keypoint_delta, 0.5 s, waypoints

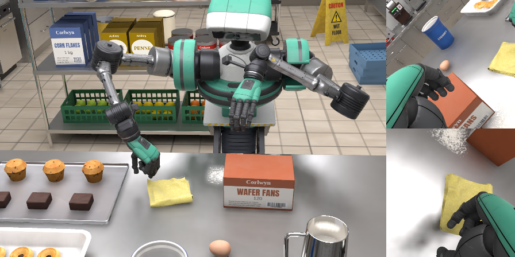R -185 826 1224, -24 97 6, 94 25 -21, 18, tips 15 24 124, 15 70 125, 7 43 74, -10 40 66, -21 39 59. L 116 678 1259, -8 99 -15, 42 17 89, 60, tips 15 -9 125, 21 -84 126, 4 -84 126, -13 -84 122, -27 -87 109. Camera 872, -2 48 88, 100 4 0

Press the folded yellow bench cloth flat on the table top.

R495520500504500500495498502t500500500i500499500m500500499r500500500l500500499 L500500500t500500500i500500500m500500500r500500500l500501500
